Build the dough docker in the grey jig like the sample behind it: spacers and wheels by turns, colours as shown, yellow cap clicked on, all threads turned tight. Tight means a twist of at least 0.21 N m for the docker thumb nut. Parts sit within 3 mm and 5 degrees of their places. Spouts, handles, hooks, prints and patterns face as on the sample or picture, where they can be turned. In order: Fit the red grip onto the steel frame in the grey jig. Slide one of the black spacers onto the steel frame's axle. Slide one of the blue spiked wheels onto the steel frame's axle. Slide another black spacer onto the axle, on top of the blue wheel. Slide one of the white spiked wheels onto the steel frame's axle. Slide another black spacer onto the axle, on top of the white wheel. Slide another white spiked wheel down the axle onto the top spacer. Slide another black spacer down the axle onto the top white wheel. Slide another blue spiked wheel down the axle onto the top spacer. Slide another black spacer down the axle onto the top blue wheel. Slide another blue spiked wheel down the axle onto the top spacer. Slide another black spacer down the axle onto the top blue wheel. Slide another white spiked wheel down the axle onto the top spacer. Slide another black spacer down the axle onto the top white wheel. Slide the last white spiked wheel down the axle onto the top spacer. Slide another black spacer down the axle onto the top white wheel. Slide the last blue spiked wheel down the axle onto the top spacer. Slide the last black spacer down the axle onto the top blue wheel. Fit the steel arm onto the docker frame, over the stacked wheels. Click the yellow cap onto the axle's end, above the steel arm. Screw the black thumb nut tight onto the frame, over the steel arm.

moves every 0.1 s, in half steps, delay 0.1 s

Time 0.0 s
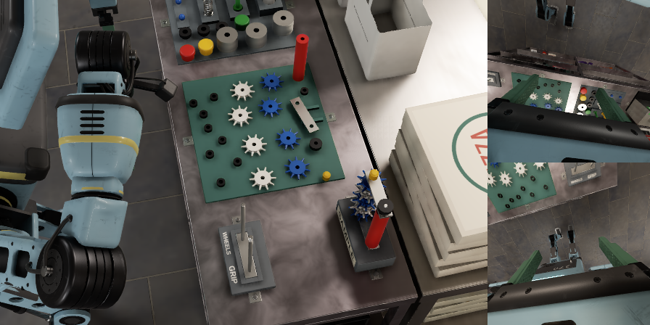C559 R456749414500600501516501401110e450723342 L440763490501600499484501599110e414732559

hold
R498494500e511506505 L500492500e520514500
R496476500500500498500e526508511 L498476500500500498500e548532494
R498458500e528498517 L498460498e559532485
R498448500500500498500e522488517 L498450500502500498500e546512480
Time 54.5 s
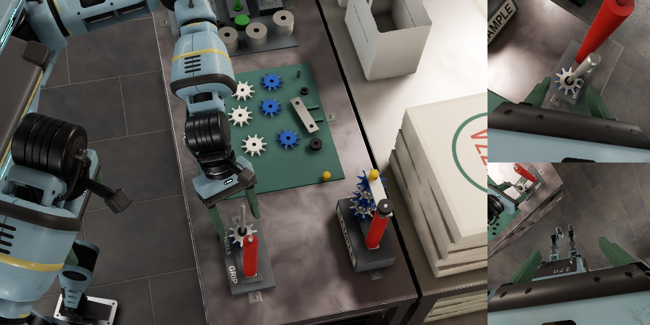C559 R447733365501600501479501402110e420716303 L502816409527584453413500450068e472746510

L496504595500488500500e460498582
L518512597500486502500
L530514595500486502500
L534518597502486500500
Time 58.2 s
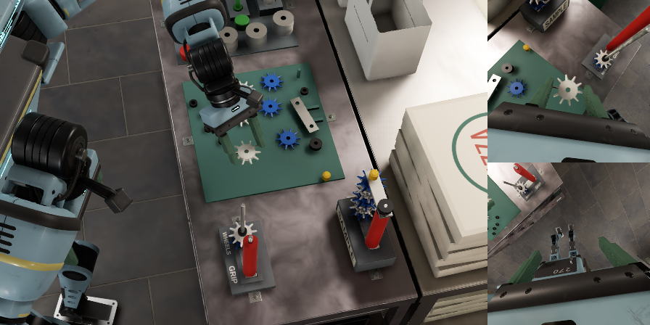C559 R447733366501600501479501402110e420716303 L508799435532584456420500441057e461739527

L485434413500512500500e529456438
L489442409500512500500e529460428
L498458403498510500500
L506480405498510500500
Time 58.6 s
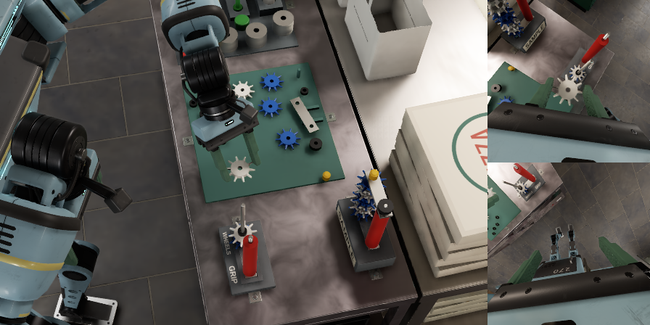C559 R446733366501600501479501402110e420716303 L505786415528584454415500448057e467730512

L509506426
L509516455
L506514481
hold
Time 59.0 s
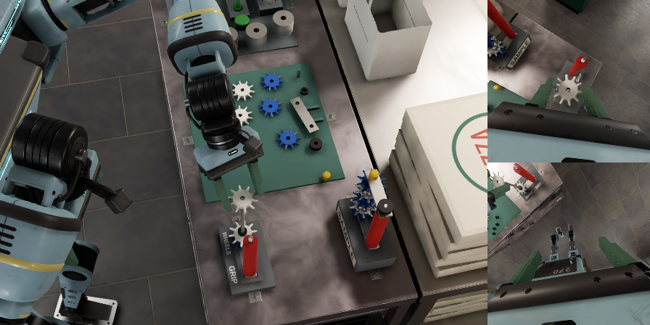C559 R447733365501600501479501402110e420716303 L506786402526584452413500451057e471731502

hold
hold
L498502500
hold
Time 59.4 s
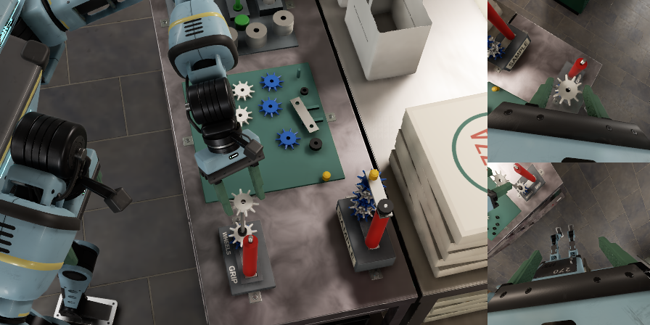C559 R447733366501600501479501402110e420716303 L506787401527584452413500451057e471732502

L498504502
L500506502
L500508500
L500512500
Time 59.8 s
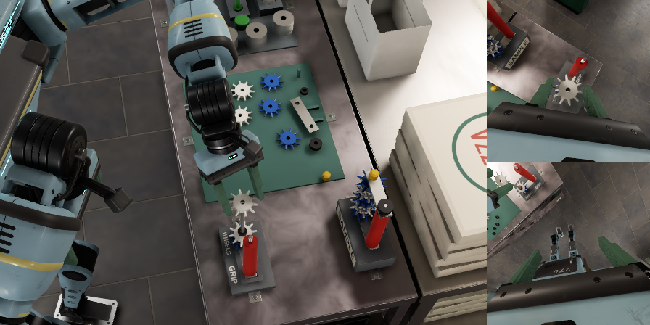C559 R447733366501600501479501402110e420716303 L506788402527584452413500451057e472732502

L498526500
L500542500
L500562500e507520495
L500578500
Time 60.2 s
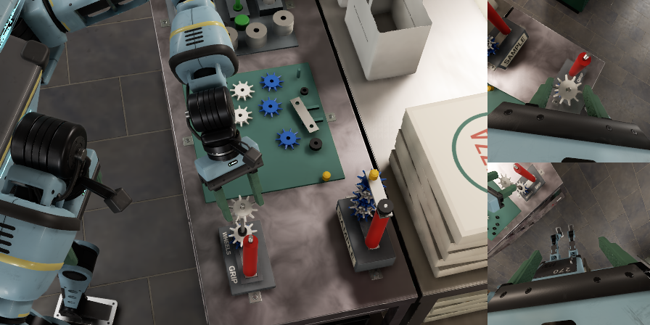C559 R447733366501600501479501402110e420716303 L506797402526584452413499451057e473736501

L500582500
L500580500
L500564500
L500544500
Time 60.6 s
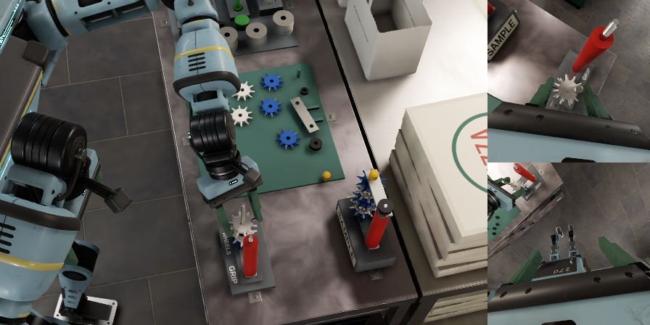C559 R447733366501600501479501402110e420716303 L506813402526584452413499451057e475744500

L500522502
hold
L500500500502500500500
hold
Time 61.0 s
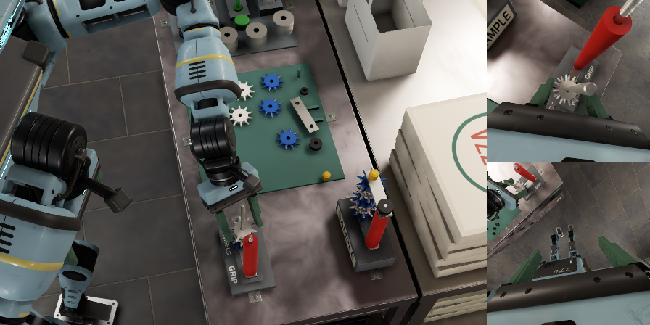C559 R447733366501600501479501402110e420716303 L506816402527584452413500451057e475745499

hold
L500500500500500500511
hold
hold
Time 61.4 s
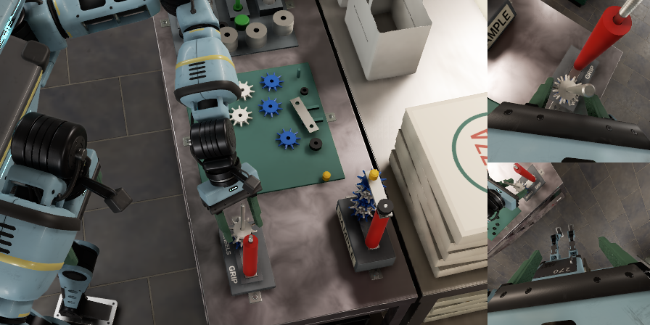C559 R447733366501600501479501402110e420716303 L506816402527584453413500451068e475745499

hold
L499498504
L488492520e493488521
L478486537e487482538
L467484562e476486565
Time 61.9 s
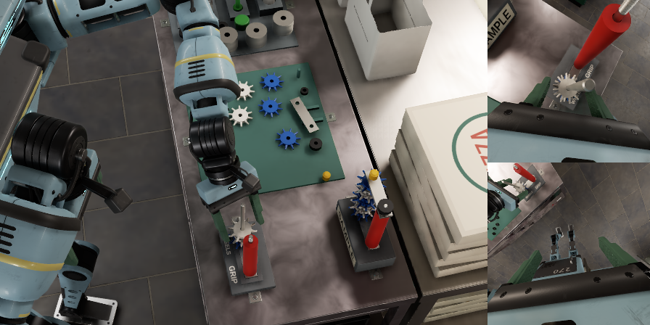C559 R447733365501600501479501402110e420716303 L505815404527584453413500451068e474743503

L460490584e466494585
L467498595e457500594
L480512599e451510595
L490518602e445512591
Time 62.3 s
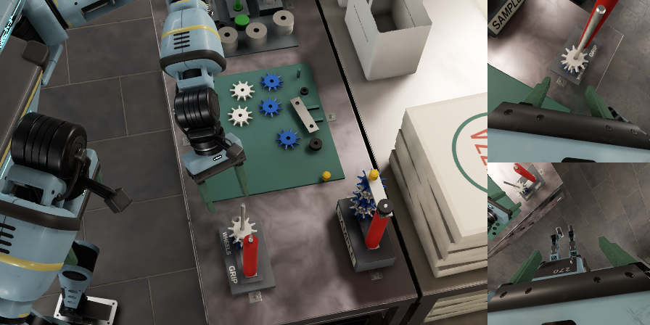C559 R447733366501600501479501402110e420716303 L498814420527584453413500451068e468743517

L494520601e440518586
L494522601e435522580
L494522601
L494522599e424534574
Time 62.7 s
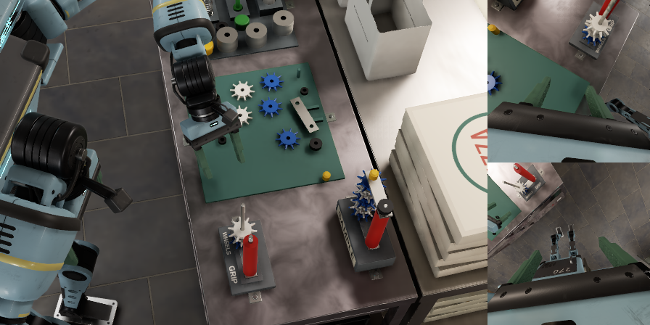C559 R447733366501600501479501402110e420716303 L497818442527584453413500451068e455747536

L495522593
L497522573
L498518549500500500500
L499514524
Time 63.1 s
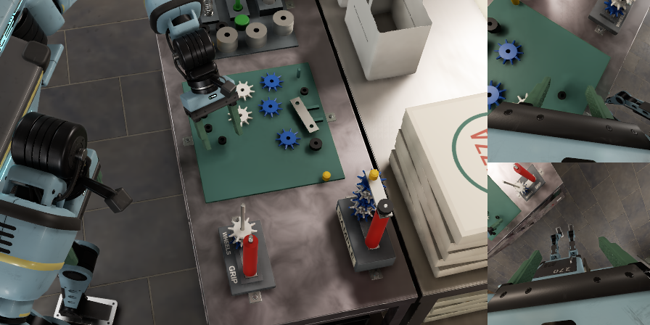C559 R446733366501600501479501402110e420716303 L496823462527584453413500451068e439754550

hold
hold
hold
L500512498500500500461
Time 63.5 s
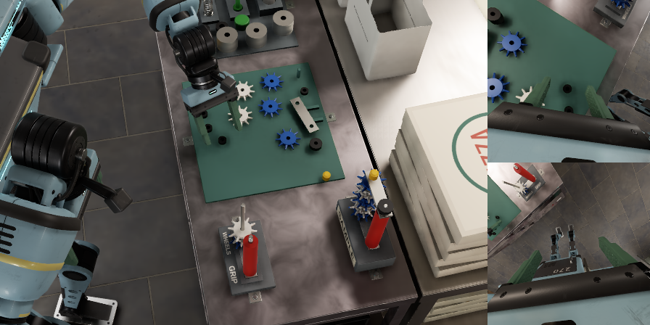C559 R447733366501600501479501402110e420716303 L496824464527584453413500451068e438754550

L502524498
L502528498
L500520500
L498510500
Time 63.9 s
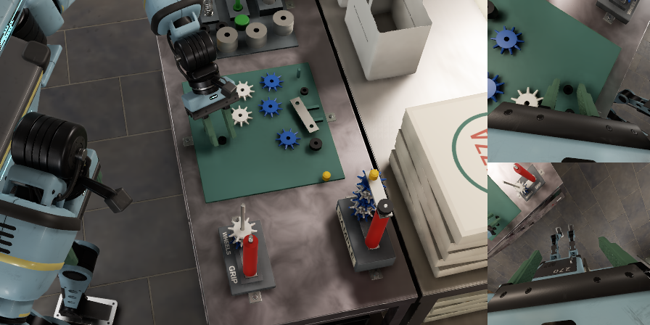C559 R447733366501600501479501402110e420716303 L496829464527584453413500451029e440755549

L500504500
hold
L500500500
L500500500500500500471
hold
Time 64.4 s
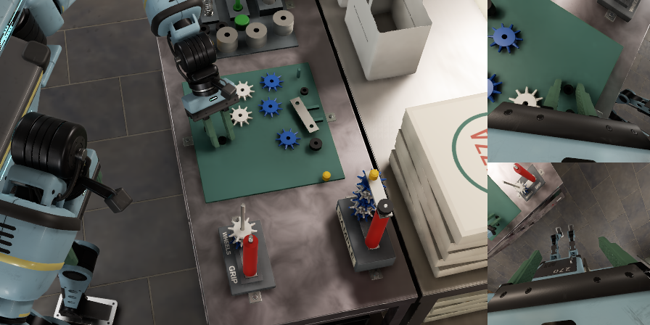C559 R447733366501600501479501402110e420716303 L496829464527584453413500451028e440755549

hold
hold
L500496500
L500474498
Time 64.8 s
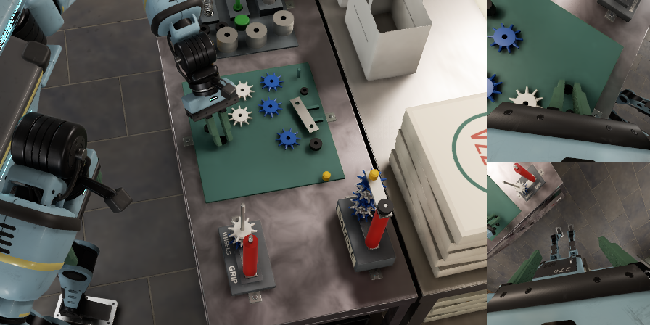C559 R447733366501600501479501402110e420716303 L496829464527584453413500451017e440755549

L501450492
L504432467
L509424438e539466471
L510426420e553456459
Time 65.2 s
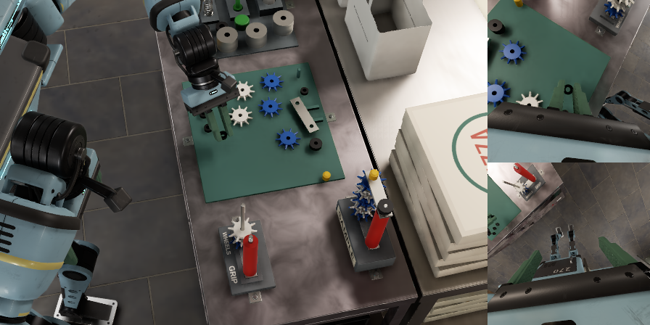C559 R446733366501600501479501402110e420716303 L497816457527584453413500451017e443751547

L511430412e558456451
L509434412e559456440
L511428412
L511432412
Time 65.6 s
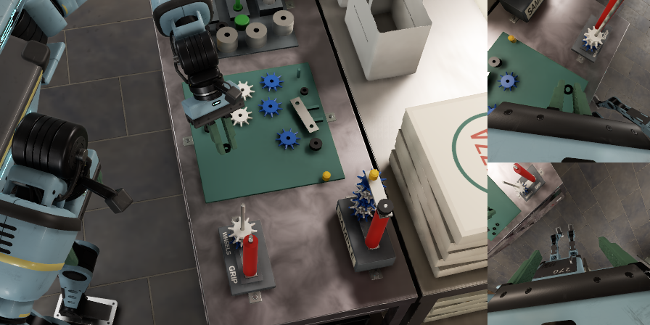C559 R447733366501600501479501402110e420716303 L499801438527584453413500451017e455741535

L511434410
L513436410
L517442407e538454417
L522458403
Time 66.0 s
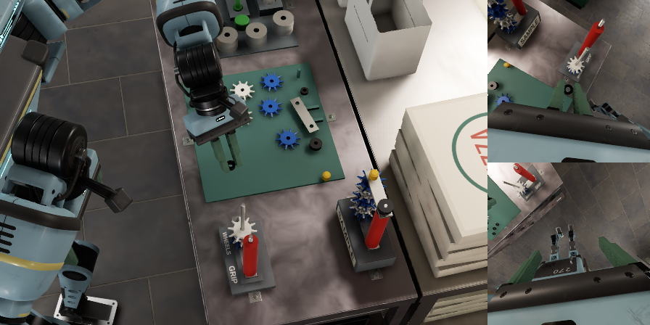C559 R447733366501600501479501402110e420716303 L501787419526584453413500451017e465732518

L526476402
L523502425
L517518456
L508516483
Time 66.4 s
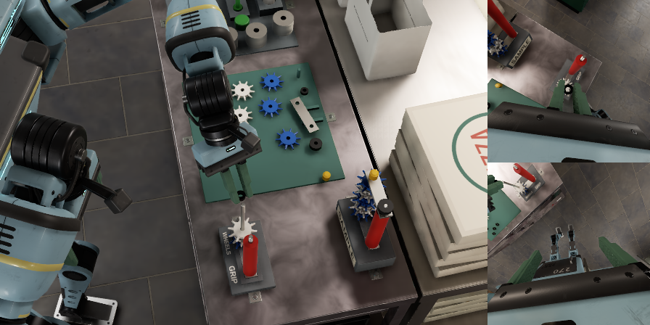C559 R447733365501600501479501402110e420716303 L506786402526584453413500451017e471731502

L501506496
L500500500
hold
hold
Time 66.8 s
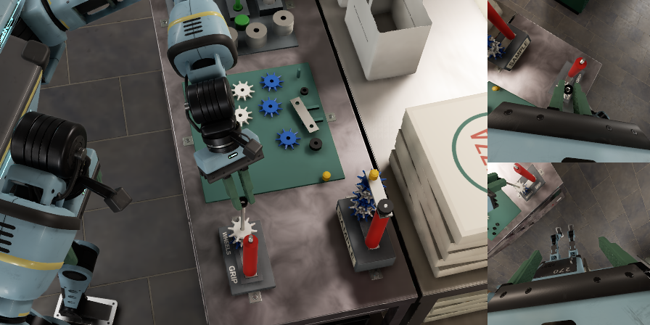C559 R447733366501600501479501402110e420716303 L506787402527584452413500451017e471731502

hold
L500502500
L500504500
L500506500
L500508500
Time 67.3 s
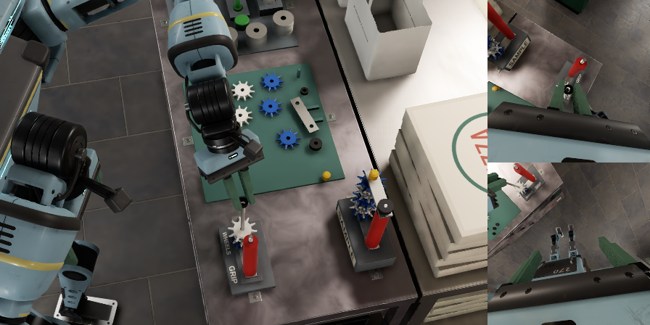C559 R447733366501600501479501402110e420716303 L506787402527584452413500451017e471731502

L500512500
L498524500
L498540500
L500558500e507520495
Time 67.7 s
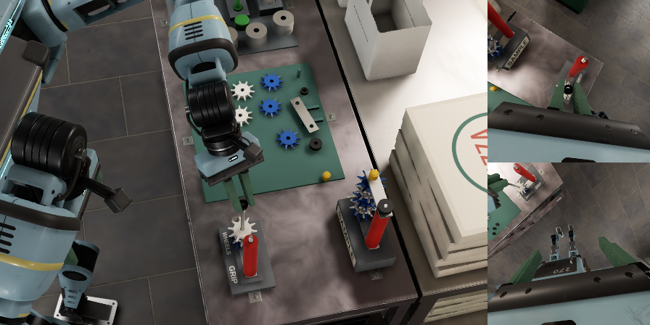C559 R447733366501600501479501402110e420716303 L506791402526584453413500451017e472734502

L500572500e509526493
L500578500e511532491
L500574500
L500558502
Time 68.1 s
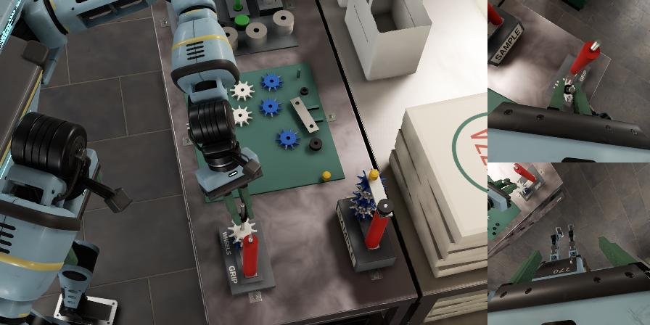C559 R447733366501600501479501402110e420716303 L506805402526584453413500451017e474738500

L500540502
L500520500
hold
hold
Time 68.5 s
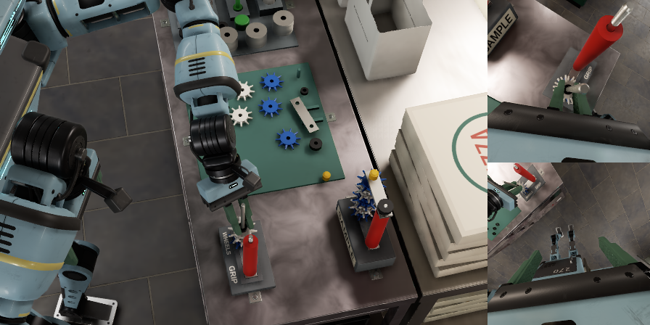C559 R447733366501600501479501402110e420716303 L506814402526584452413500451017e475743499

L500500500500500500540
L500500500500500500540
L500500500500500500540
L500500500500500500534
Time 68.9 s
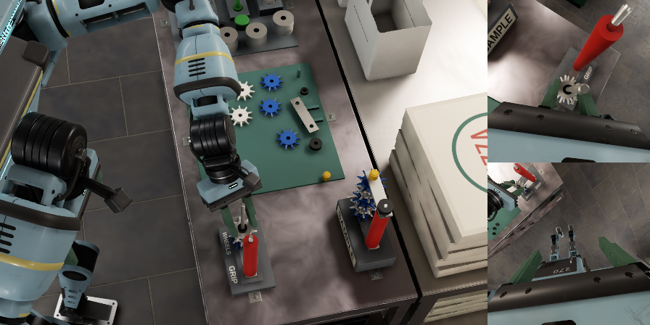C559 R447733366501600501479501402110e420716303 L506814402526584452413500451048e475743499

hold
hold
L499498504
L490492519
